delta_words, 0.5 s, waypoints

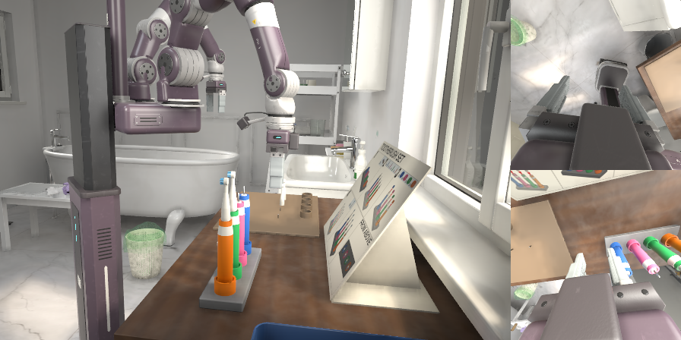R 56 190 869, -1 100 0, -14 0 -99, 43. L -174 52 1675, 0 100 0, 56 0 -83, 94. Base. Camera 370, 0 19 98, 100 -3 0

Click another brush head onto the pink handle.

R right 21 down 25 away 196 tipaway 0 L away 1 tipaway 0
